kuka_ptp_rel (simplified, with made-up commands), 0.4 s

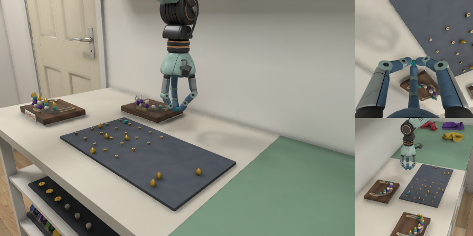R joints -2 43 82 -1 47 -111, 573 15 90, 1 -1 -100, -40 92 -1, 10, tips 0 -14 146, 11 7 145, -11 6 145. Torso joints 286. Base. Camera 57 -414 303, 72 60 -35, 65 -76 4

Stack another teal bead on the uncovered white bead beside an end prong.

PTP_REL {A1 -8.74, A2 6.33, A3 -13.75, A4 -1.27, A5 7.55, A6 9.33}
GRIP(6.0)
SET_middle({middle_x 1.0, middle_y 0.3, middle_z -0.2})
